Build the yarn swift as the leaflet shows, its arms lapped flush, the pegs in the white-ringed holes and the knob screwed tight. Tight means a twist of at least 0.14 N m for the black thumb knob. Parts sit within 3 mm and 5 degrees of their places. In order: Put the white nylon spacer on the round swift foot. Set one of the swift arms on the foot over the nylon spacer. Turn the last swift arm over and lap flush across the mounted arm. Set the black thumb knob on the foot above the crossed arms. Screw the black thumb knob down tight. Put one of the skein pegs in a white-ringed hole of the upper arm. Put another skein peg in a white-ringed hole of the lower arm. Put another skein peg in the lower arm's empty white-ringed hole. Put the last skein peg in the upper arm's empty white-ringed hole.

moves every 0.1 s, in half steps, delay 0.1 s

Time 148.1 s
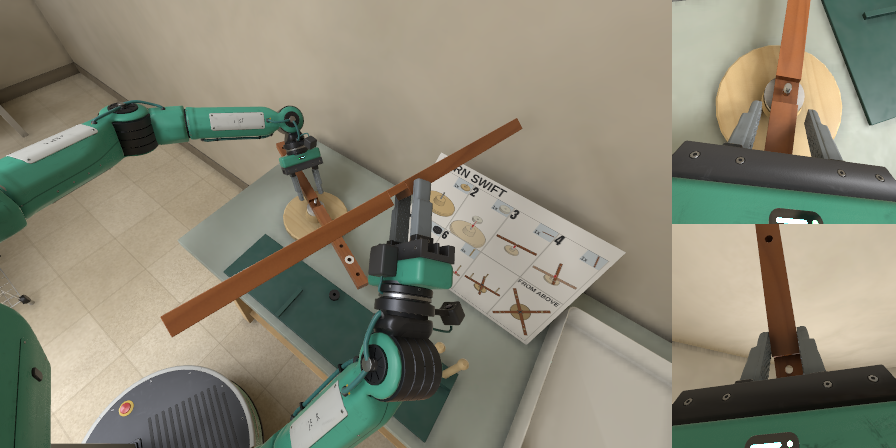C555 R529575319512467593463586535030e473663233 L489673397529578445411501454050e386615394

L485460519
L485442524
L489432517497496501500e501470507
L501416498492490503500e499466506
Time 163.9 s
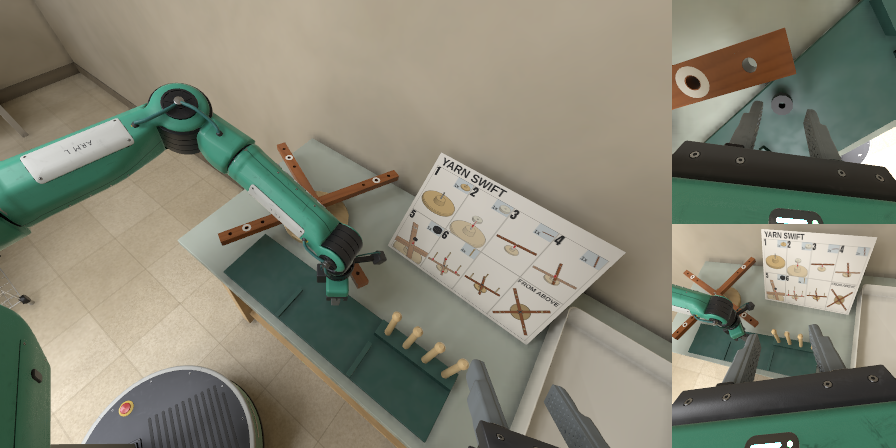C555 R543572260523564573595500470056e514615173 L507682326500600500500500400047e432589369

L495530504500476500500
L495536504500482500500
L496532503500492500500e509520491
L497520501e509510491
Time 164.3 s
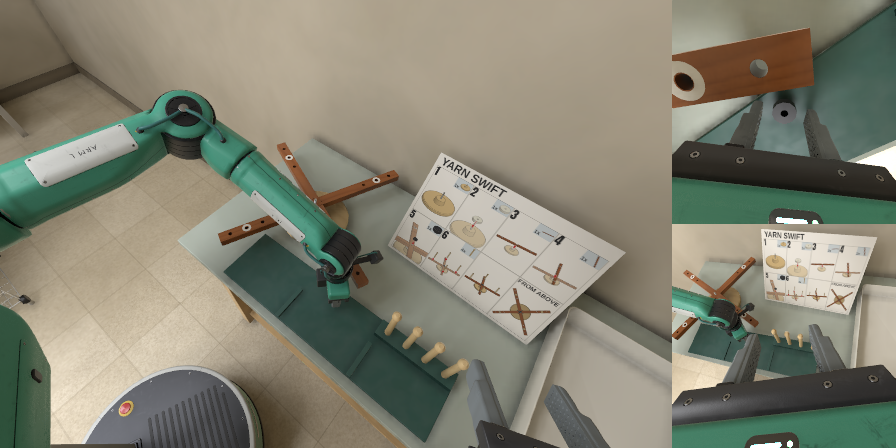C555 R543572260523564573595500470056e514615173 L506689327500600500512500401047e433591369

hold
hold
L497496501500500500460
L497498501500500500460
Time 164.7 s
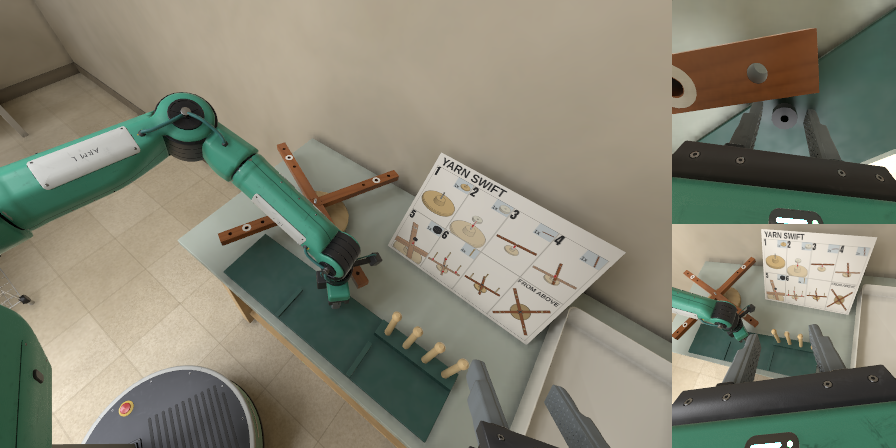C555 R543572260523564573595500470056e514615174 L506690327500600500513500401046e434592368

L497498501500500500465
hold
L498498499
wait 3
L497478501
L497456505498496499500
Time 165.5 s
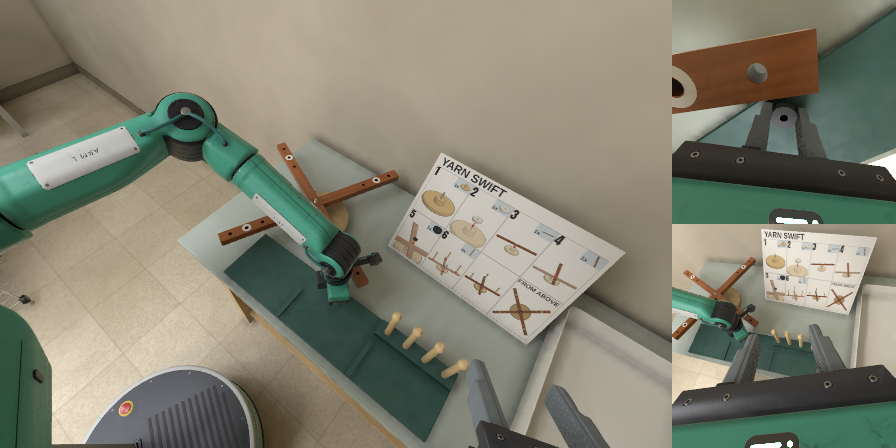C555 R543572260523564573595500470056e514615174 L506690327500600500513500401027e434592368

L495438518498484499500
L490434533500468500500
L489440548500444500500
L487450556500426500500
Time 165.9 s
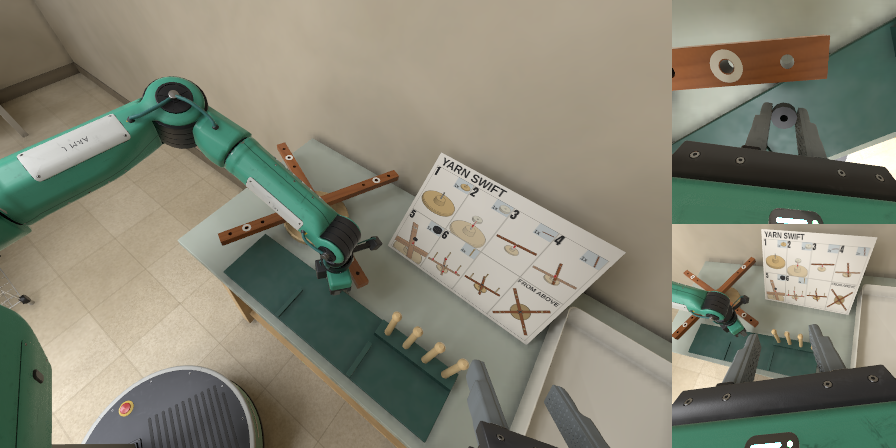C555 R543572260523564573595500470056e514615174 L506679331500600500525500403027e430586372

L487460561500418500500
L486464562500414500500
L487468561499414502500e476478517
L487470561501416503500e477476513
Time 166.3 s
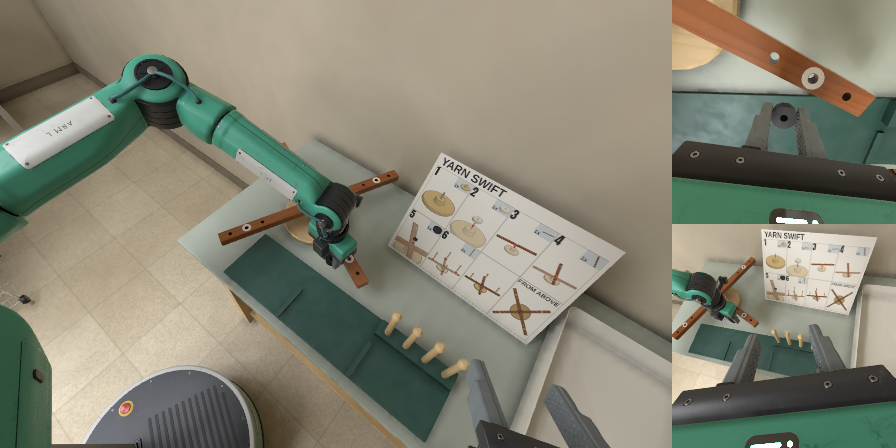C555 R543572260523564573595500470056e514615174 L503670344501600499575499434027e422580377

L486472562502416501500e477480513
L486474562500416500500e475484514
L486474562500414500500
L486474562500414500500
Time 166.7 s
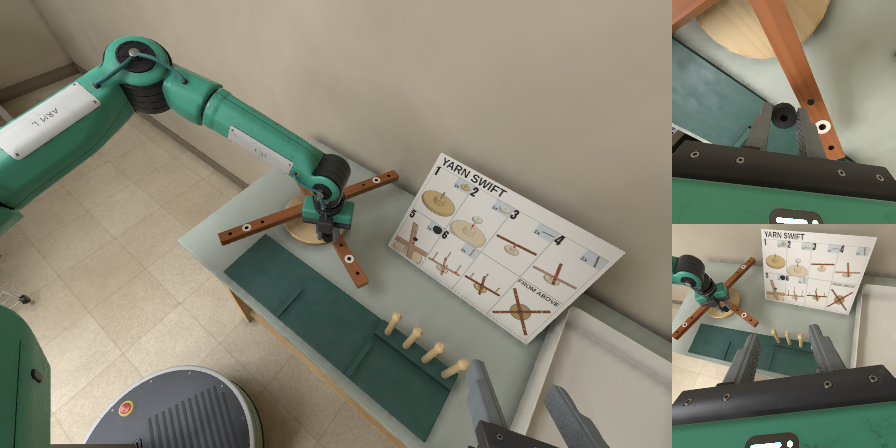C555 R543572260523564573595500470056e514615173 L501664357501600499600499491027e416575381

L486476562500416500500
L486478565499416502500
L486480565499416502500
L486484567502418501500
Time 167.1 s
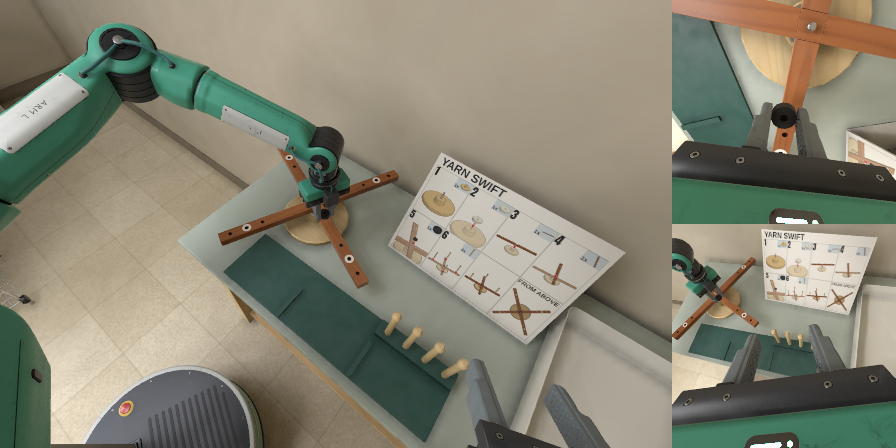C555 R543572260523564573595500470056e514615174 L499659371501600499585500553027e411572384

L483492568502428501500
L486502562500444500500
L489520548500464500500
L492534528500480500500
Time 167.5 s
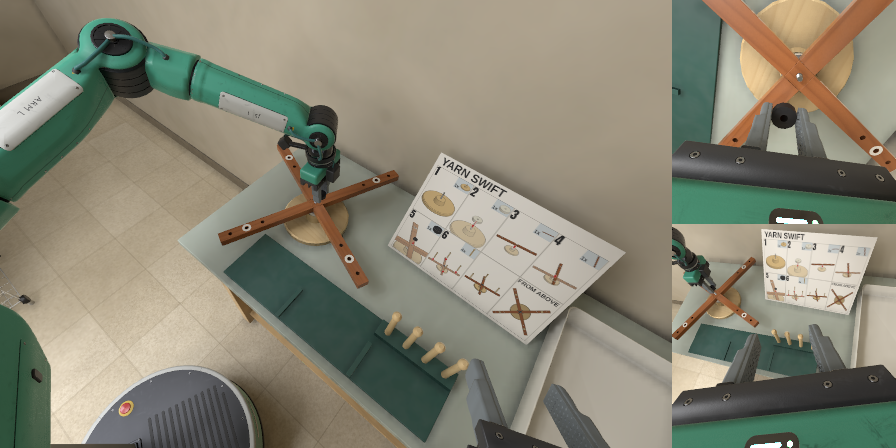C555 R543572260523564573595500470056e514615174 L496658386501600499547500589027e407571386

L496538512
L496530503
L498516499
hold
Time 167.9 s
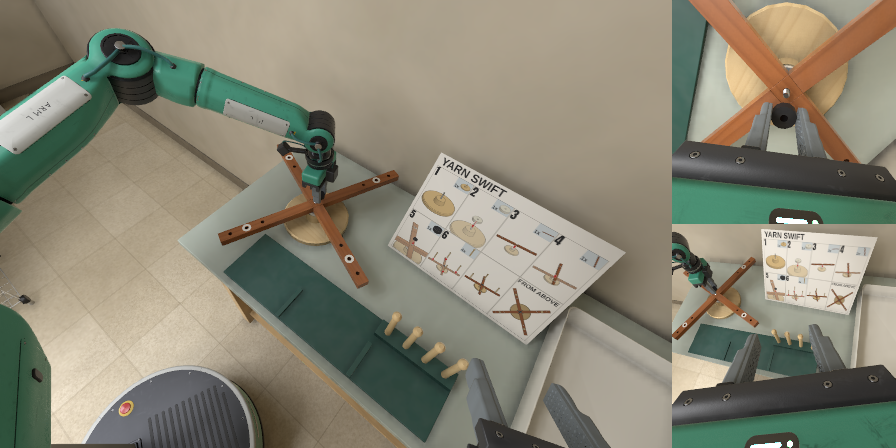C555 R543572261523564573595500470056e514615174 L495665390501600499538501592027e407575387

hold
hold
R498498499
hold
L497498496
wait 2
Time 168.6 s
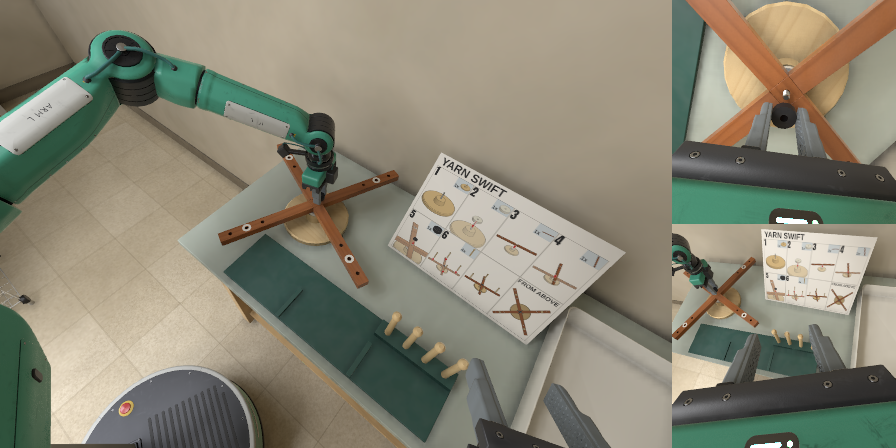C555 R543572261523564573595500470056e514615174 L495666390501600499539500592027e407576387

hold
L492498503
L484500505e497496501
L481500506
L487498504
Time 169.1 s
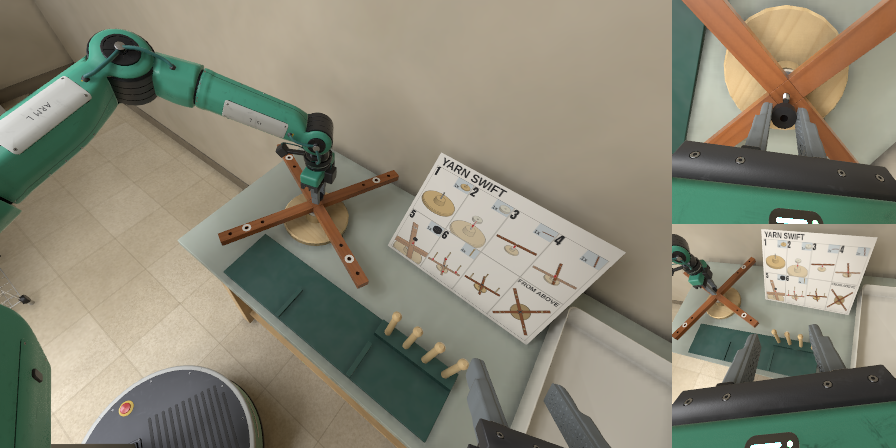C555 R543572261523564573595500470056e514615174 L494667390501600499539500592027e406575387

L492502503
L496504500
L498506499
L498506499
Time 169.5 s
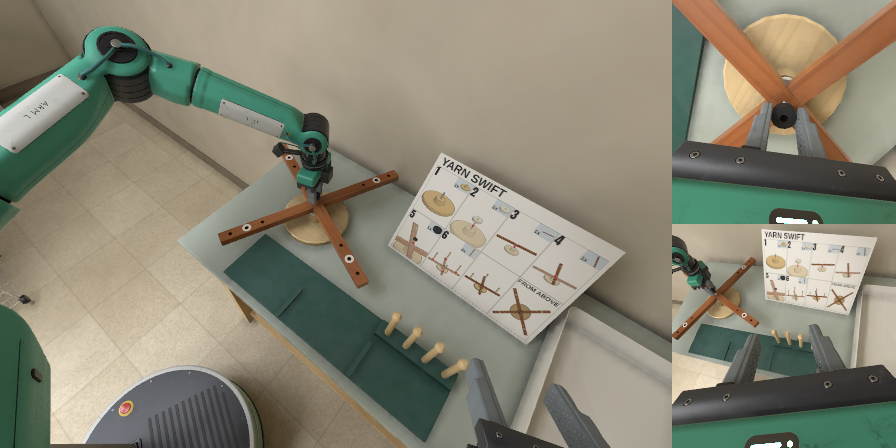C555 R543572261523564573595500470056e514615174 L492667391501600499539500592027e405575388

L498508499
L498508499
hold
hold
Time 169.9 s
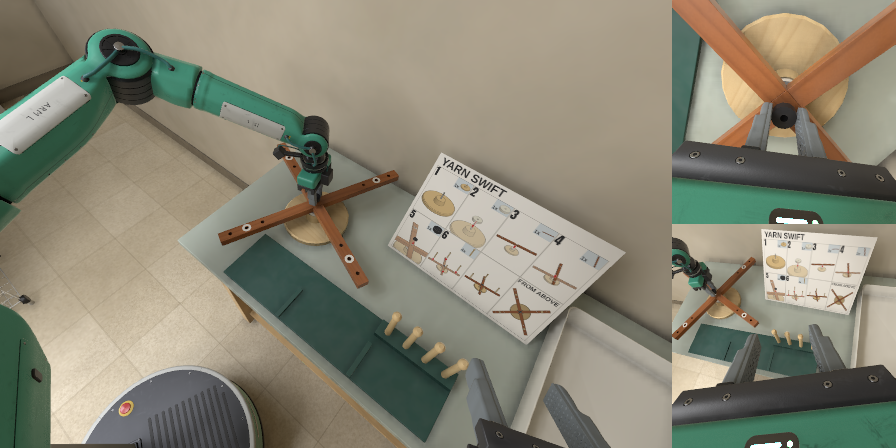C555 R543572261523564573595500470056e514615174 L492669391501600499539500592027e406576388

hold
L498504499
L498508499500506500500
L498506499500548500500
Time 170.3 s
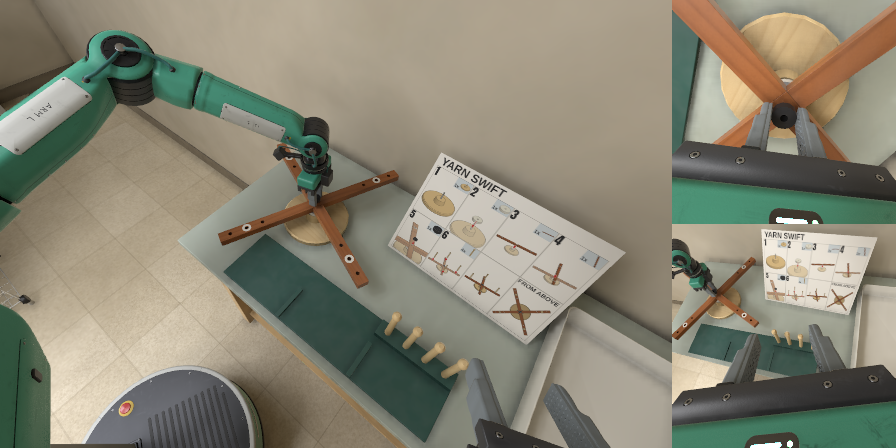C555 R543572261523564573595500470056e514615174 L492671391501600499540500592027e406577388

L498500499501592498500
L498500499499612497500
L498500499499616497500
L498500499501618498500
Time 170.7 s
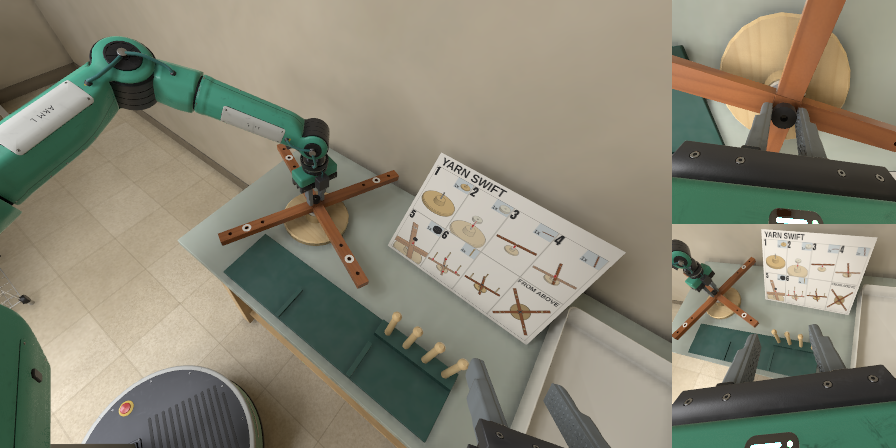C555 R543572261523564573595500470056e514615174 L492671391501600499587500549027e405579389

L498500499501618498500e503510499
L498500499499618497500
L498500499500618496500
L498500499500618496500
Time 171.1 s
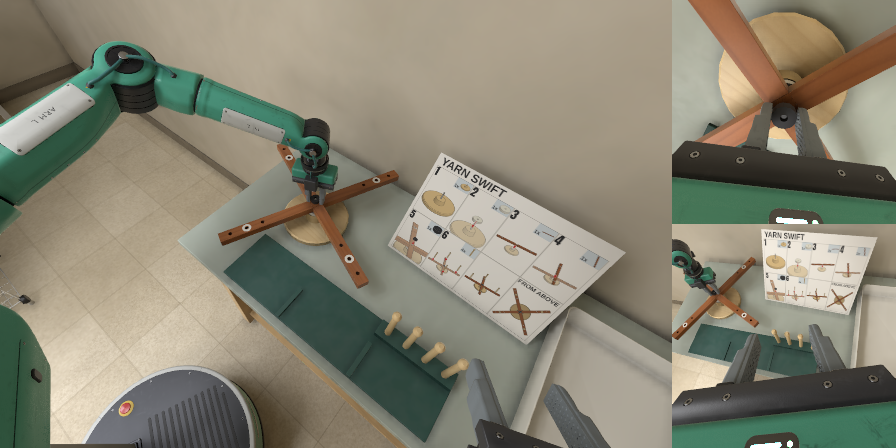C555 R543572260523564573595500470056e514615174 L492671391500600499593500464027e404582389

L498500499501616498500
L498500499501616498500
L498500499499618497500e503508499
L498500499499618497500
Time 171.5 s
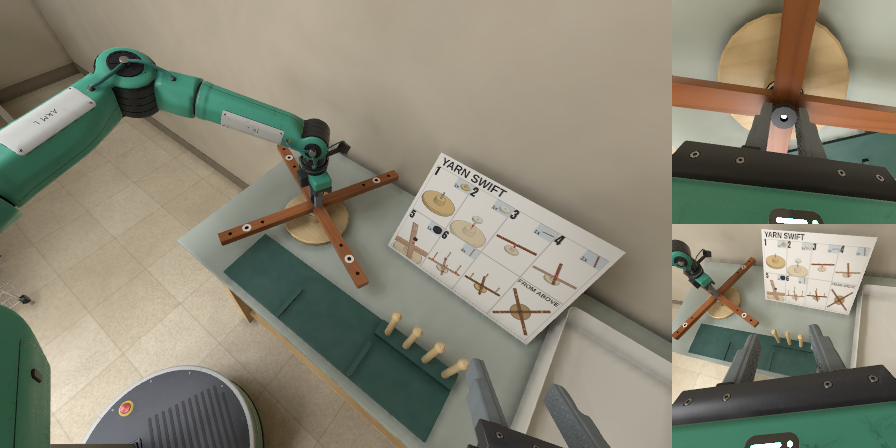C555 R543572261523564573595500470056e514615174 L492671391500600499521499402027e403585390

L498500499499616497500
L498500499499616497500
L498500499499618497500
L498500499499616497500
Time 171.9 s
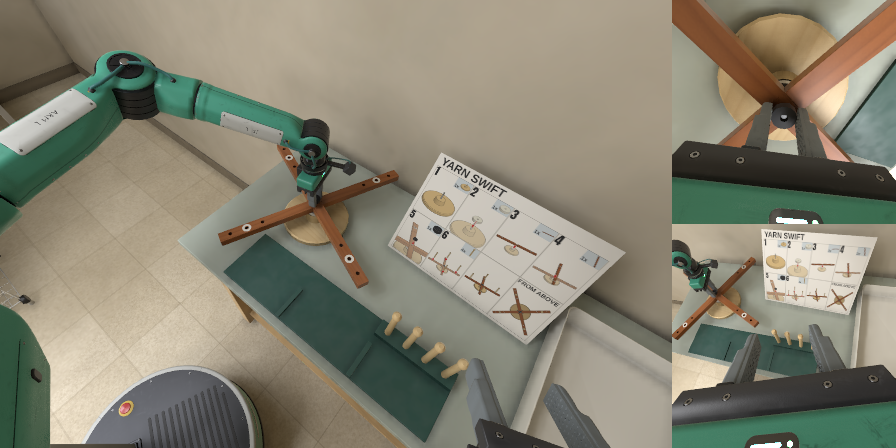C555 R543572261523564573595500470056e514615174 L492671391501600499448500414027e402586391

L498500499501616498500e505510498
L498500499501618498500
L498500499501618498500
L498500499501618498500e501506498
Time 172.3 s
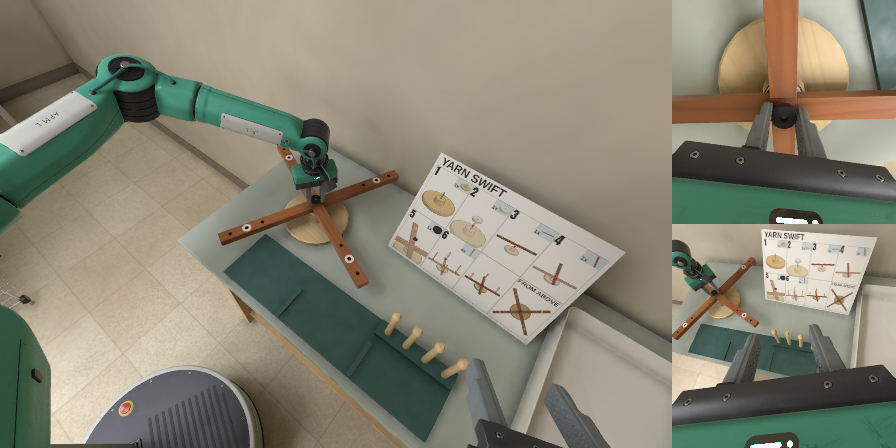C555 R543572261523564573595500470056e514615174 L492671391500600499401500484027e402588391

L498500499499616497500
L498500499499616497500
L498500499501618498500
L498498499501616498500e508506497
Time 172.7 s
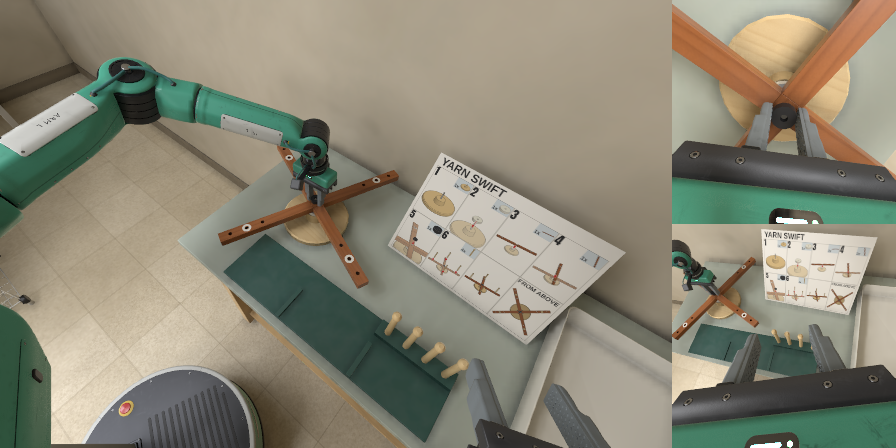C555 R543572261523564573595500470056e514615174 L492671391501600499425501566027e401590391

L498498499499608497500
L498498499499570497500
hold
hold
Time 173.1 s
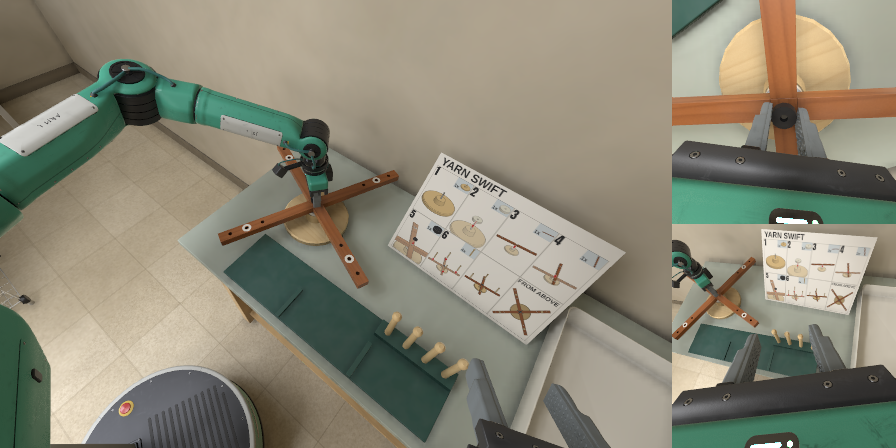C555 R543572261523564573595500470056e514615174 L492671391501600499478501598027e401590391

L498498499500500500500
L498498499500500500510
L498498499500500500508
hold
hold
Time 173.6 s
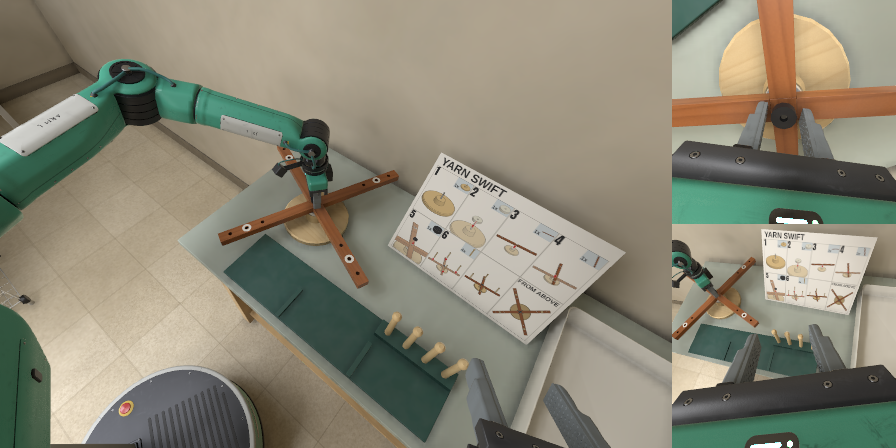C555 R543572261523564573595500470056e514615174 L492671391501600499478501598035e401590391

L498498499500492500500
L498498499500454500500
L498498499500412500500
L498498499500390500500e506496497
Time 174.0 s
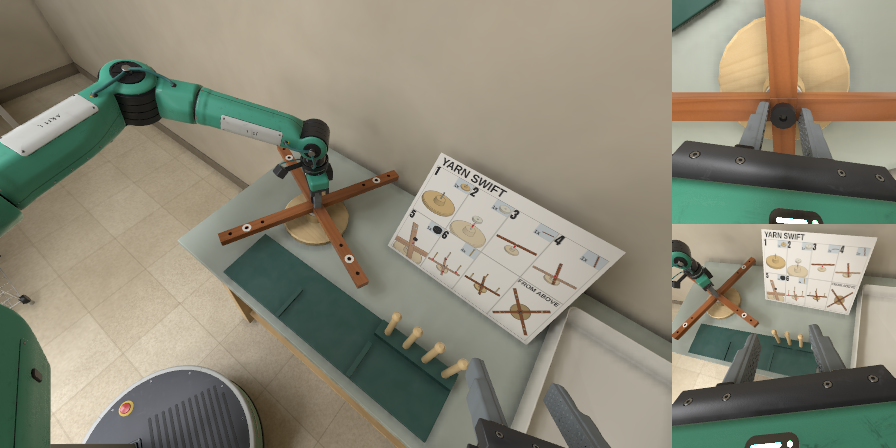C555 R543572261523564573595500470056e514615174 L492671391501600499465501594035e401590391

L498498499499386502500
L499498497499388502500
L498498499500388500500e511496497
L498498499500386500500
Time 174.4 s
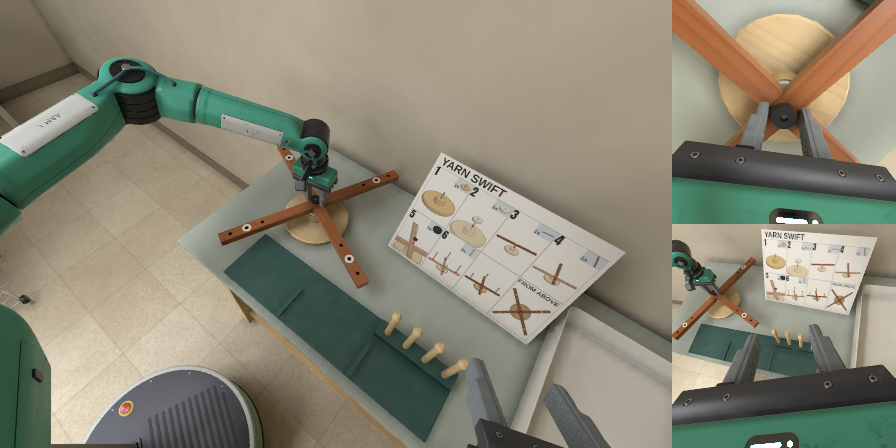C555 R543572261523564573595500470056e514615174 L492671391500600499407501538035e401590391

L498496499500386500500
L496498498499388502500e509496496
L498498499499388502500
L498498499500386500500
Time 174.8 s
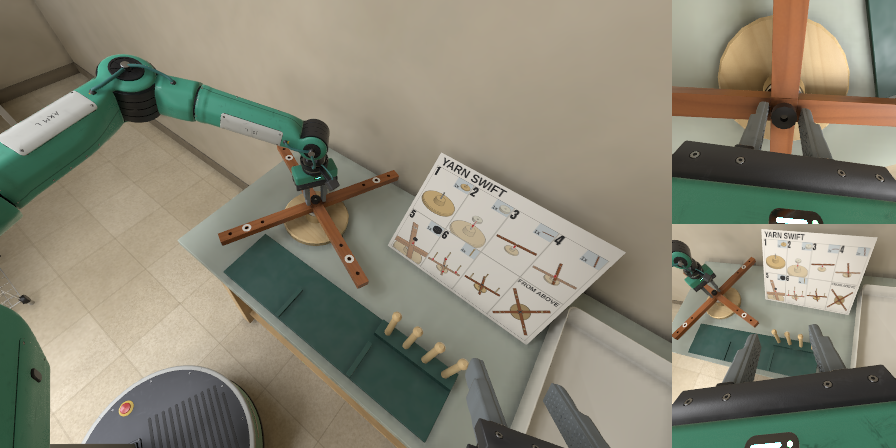C555 R543572261523564573595500470056e514615174 L492671391501600499410500456035e402588391

L498496499500386500500
L498498499499388502500e510490494
L498498499499388502500
L499498497501388503500
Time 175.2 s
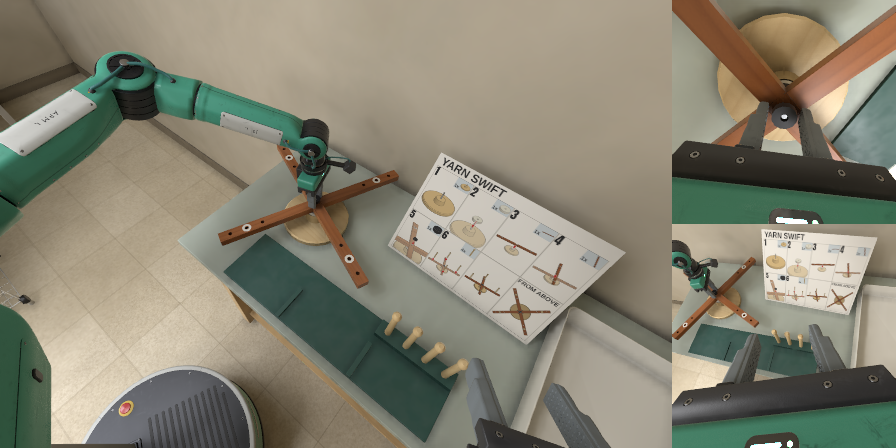C555 R543572261523564573595500470056e514615174 L492671391501600499483499401035e402585390

L499498497499388502500
L498498499500388500500
L498498499502388501500e510488494
L498496499501388503500
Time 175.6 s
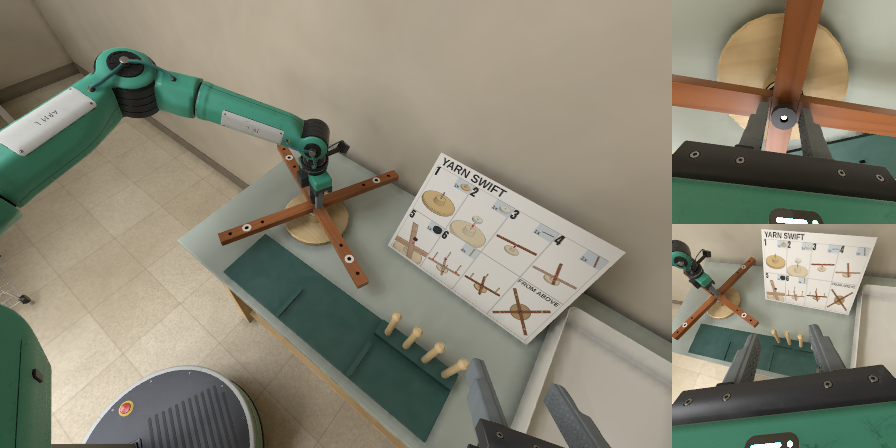C555 R543572261523564573595500470056e514615174 L492671391501600499554498416035e403585390

L498496499499386502500
L496500498499388502500
L498498499500394500500
L498498499500424500500
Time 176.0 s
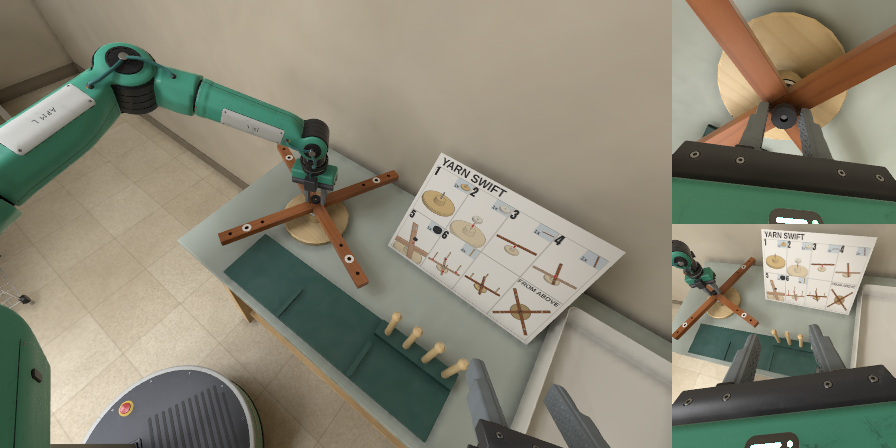C555 R543572261523564573595500470056e514615174 L492671391501600499599499484035e404582389

L498496499500460500465
L498498499500484500500
hold
hold
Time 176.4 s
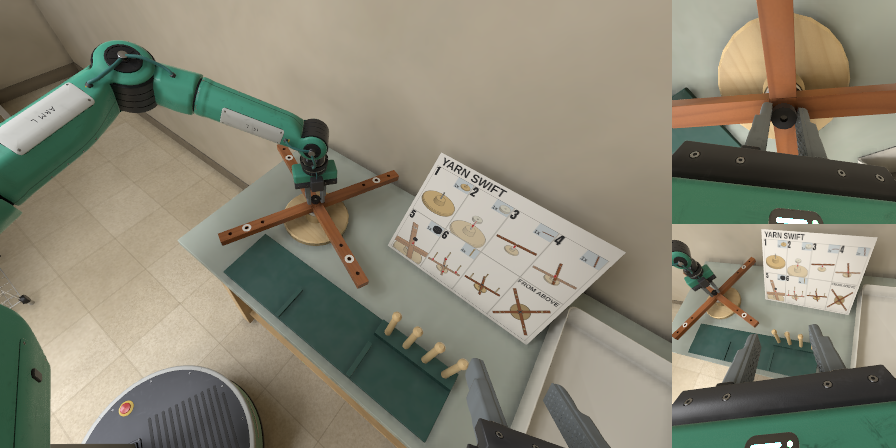C555 R543572261523564573595500470056e514615174 L492671391501600499598499522027e404581389

L498498499500508500500
L498498499500548500500e509502496
L498498499501592498500
L498498499501612498500
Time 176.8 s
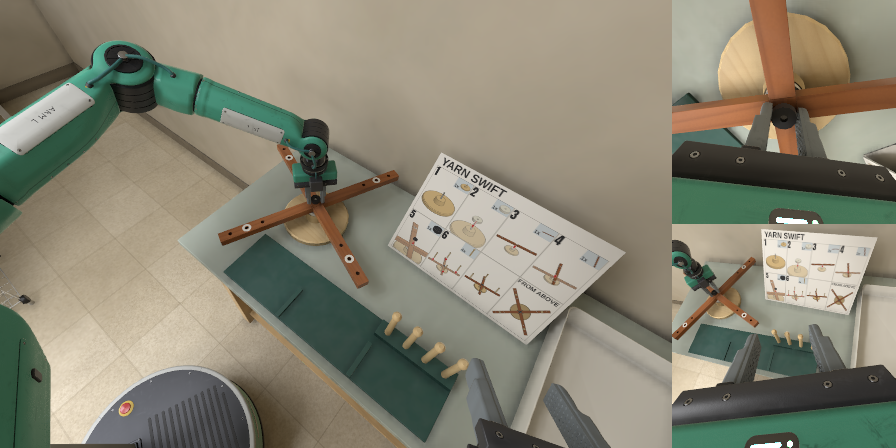C555 R543572261523564573595500470056e514615174 L492671391501600499600499507027e404581389

L498498499501614498500
L498498499501616498500
L498498499499616497500e500510500
L498498499499616497500
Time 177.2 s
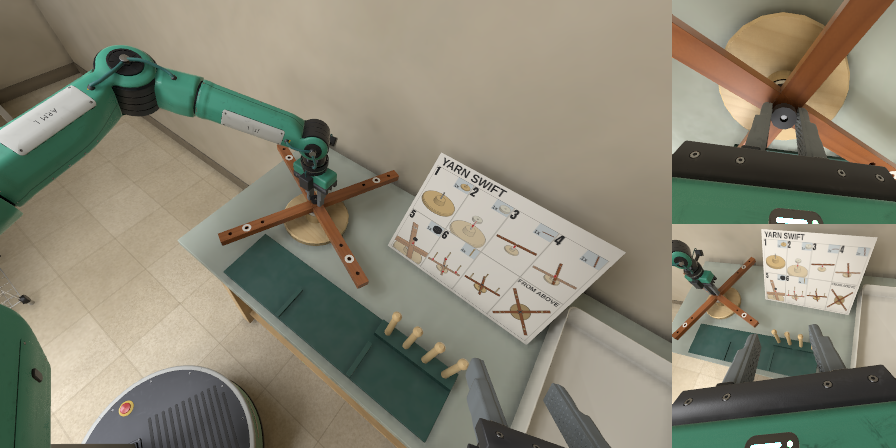C555 R543572261523564573595500470056e514615174 L492671391500600499571499430027e403584390

L498498499499616497500
L498498499499616497500
L498498499499616497500
L498498499499616497500e503510499
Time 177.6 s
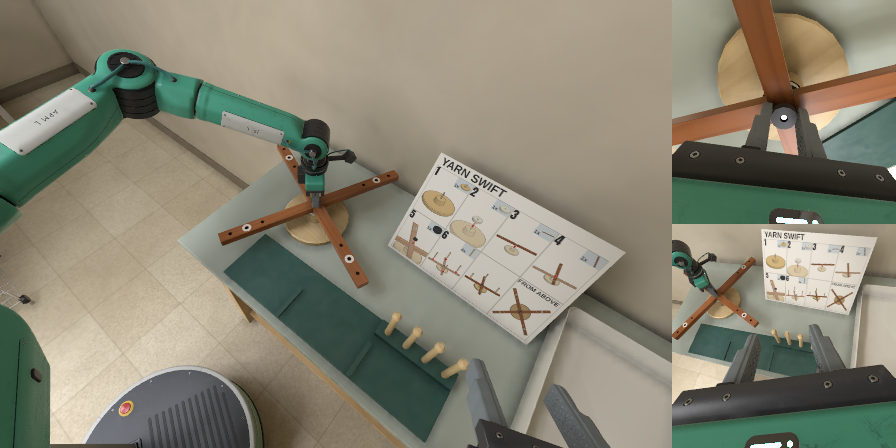C555 R543572261523564573595500470056e514615173 L492671391500600499482499402027e402587390

L498498499499616497500
L498498499501616498500
L498498499501616498500
L498498499499614497500e505508498
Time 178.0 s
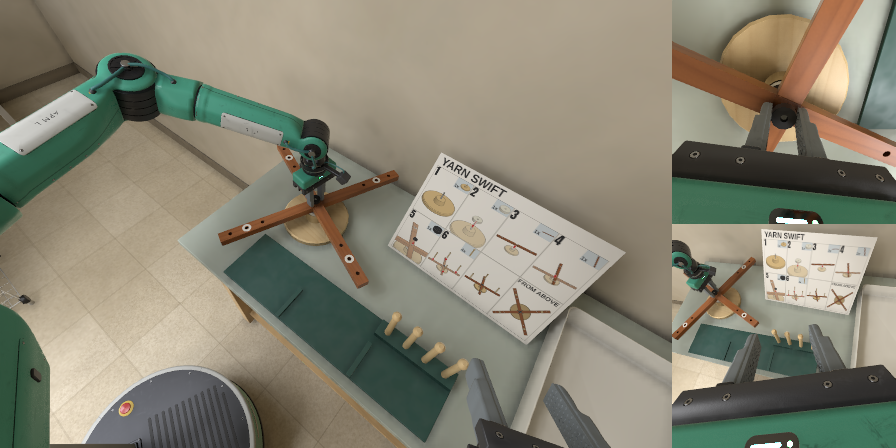C555 R543572261523564573595500470056e514615173 L492671391501600499419500441027e402588391

L498498499499616497500
L498498499501616498500
L497498501501616498500
L498498499502616496500e503506499
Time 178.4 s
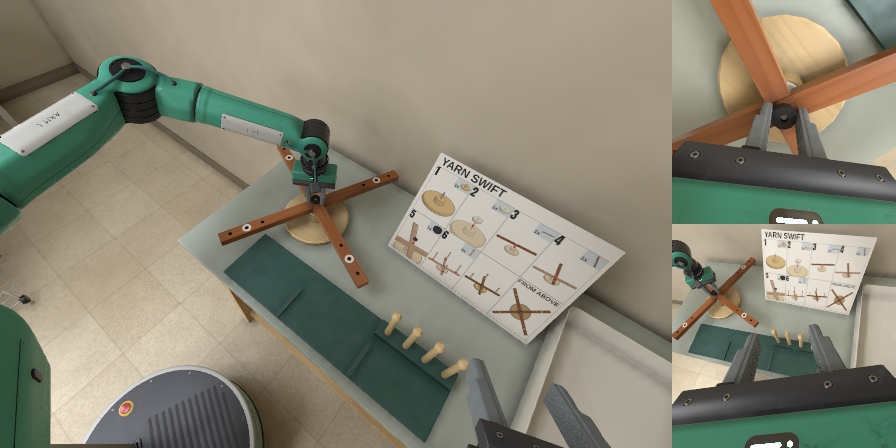C555 R543572261523564573595500470056e514615174 L492671391500600499403500522027e402589391

L498498499500616496500
L498498499499618497500
L498498499501610498500
L498498499501568498500
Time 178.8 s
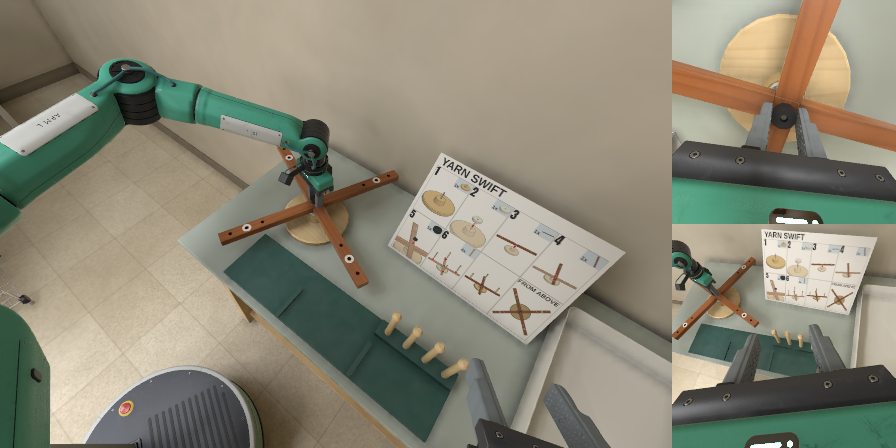C555 R543572261523564573595500470056e514615173 L492671391501600499454501589027e401590391

hold
L498498499500504500500
hold
hold
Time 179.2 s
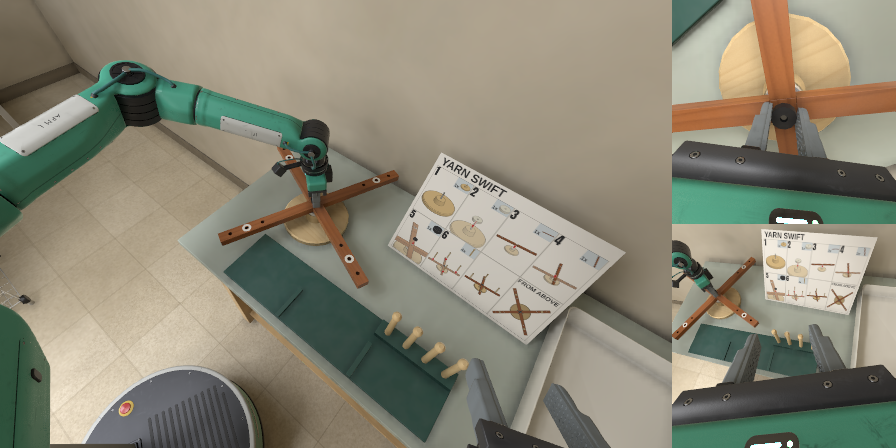C555 R543572261523564573595500470056e514615173 L492671391501600499483501599027e401591391

L498498499500500500510
L498498499500500500508
hold
hold
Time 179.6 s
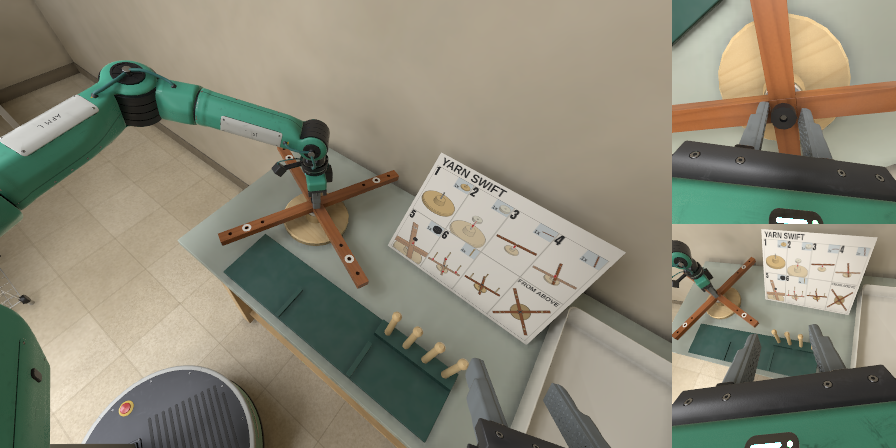C555 R543572261523564573595500470056e514615173 L492672391501600499483501599035e401591391

L498498499500492500500
Re501500503 L498498499500452500500e509496496
L498498499500412500500
L498498499499392502500
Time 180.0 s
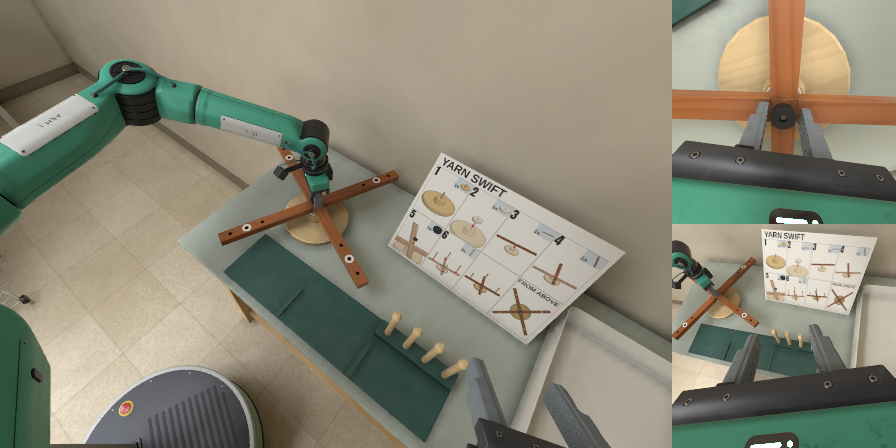C555 R543572261523564573595500470056e514615173 L492671391501600500452501588035e401590391

L498498499499386502500
L499498497500388500500e509494496
L499498497500388500500
L498498499500388500500
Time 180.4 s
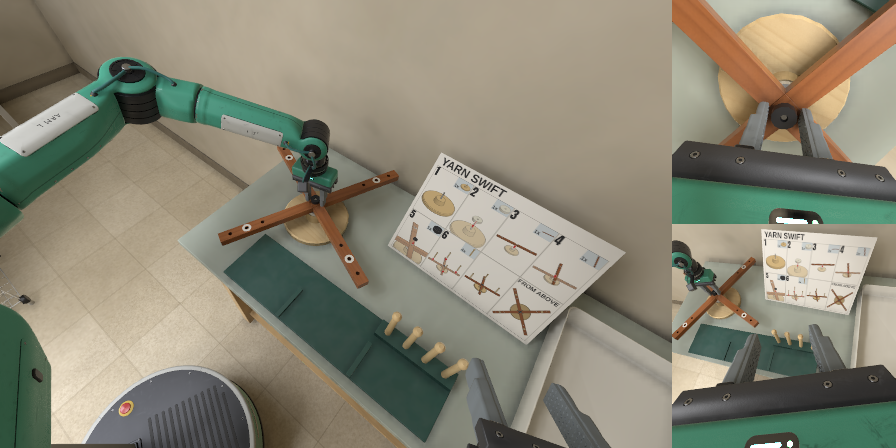C555 R543572261523564573595500470056e514615173 L492672391501600499405501532035e401589391

L496498500499388502500
L496498498499388502500e509494496
L498498499500388500500
L498498499500388500500
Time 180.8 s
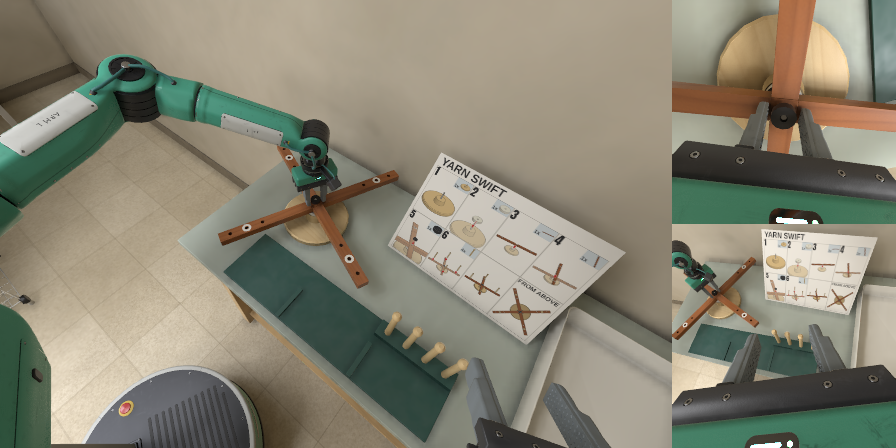C555 R543572261523564573595500470056e514615173 L492672391501600499413500451035e402588391

L498498499499386502500
L498496499499386502500e512494495
L498498499500388500500
L499498497500388500500
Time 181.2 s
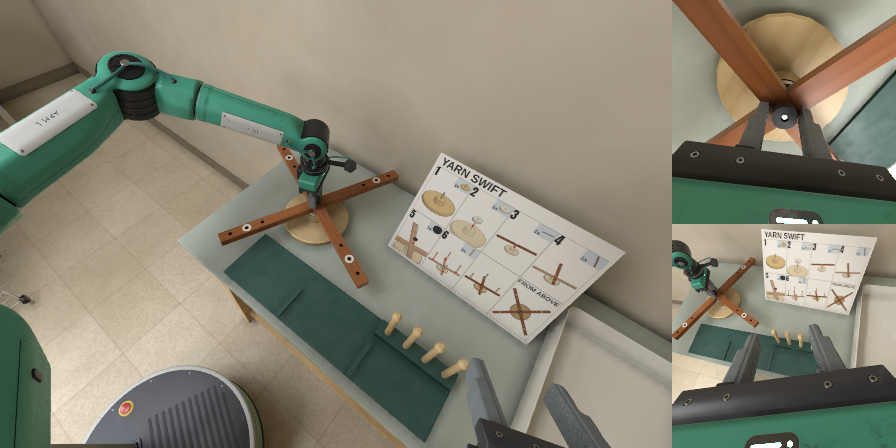C555 R543572261523564573595500470056e514615173 L492672391501600499479499402035e402587391

L498498499499388502500e514492494
L498498499499386502500
L499496497501388503500
L498498499501388503500
